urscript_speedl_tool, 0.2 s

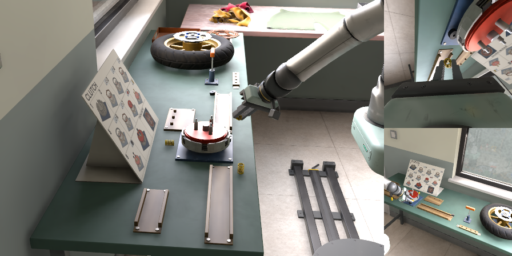R 158 618 1349, -55 73 40, -83 -40 -40, 17. Base. Camera 700, 1 44 90, 100 -2 0

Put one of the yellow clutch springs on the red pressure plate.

speedl(in_tool([0.006, 0.075, -0.047, 0.10, -0.17, 1.69]), a=5)
rq_move(221)
set_base([0.000, 0.000, 0.00])
